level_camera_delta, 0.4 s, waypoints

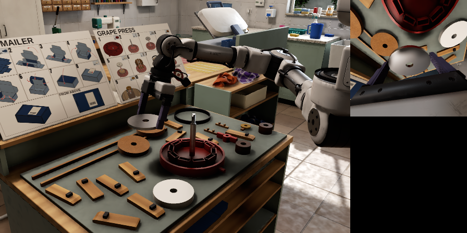R -71 368 893, -25 96 -15, 56 2 -83, 106. Base. Camera 1412, 1 37 93, 100 -2 0

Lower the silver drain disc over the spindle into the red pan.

R646466520499500500490 B500500500
